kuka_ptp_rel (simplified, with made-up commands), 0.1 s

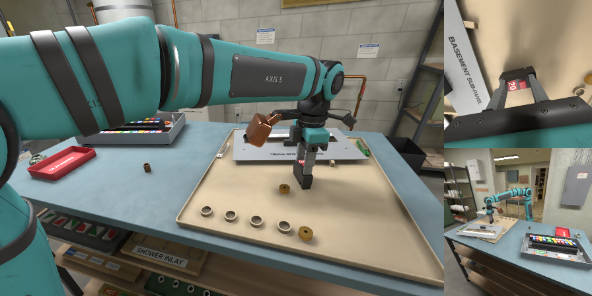R joints 13 4 97 0 79 -144, 681 -148 944, -1 0 -100, -76 -65 0, 44. Base. Camera 191 -280 1268, 66 57 -49, 63 -78 -6

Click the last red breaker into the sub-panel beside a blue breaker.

PTP_REL {A1 0.00, A2 -0.10, A3 -1.14, A4 0.00, A5 1.24, A6 0.00}
GRIP(34.0)
